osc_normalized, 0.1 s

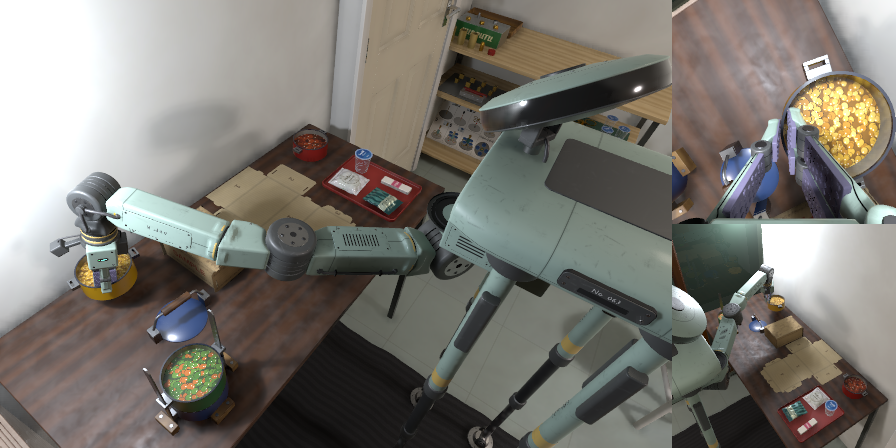R 803 470 120, 10 18 -98, 85 -53 -1, 7. Base. Camera 130 686 925, 34 -60 -72, -83 -55 8

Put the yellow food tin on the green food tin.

[-0.026, 0.007, 0.031, -0.002, -0.001, 0.006, 1.00, 0.000, 0.000, 0.000]
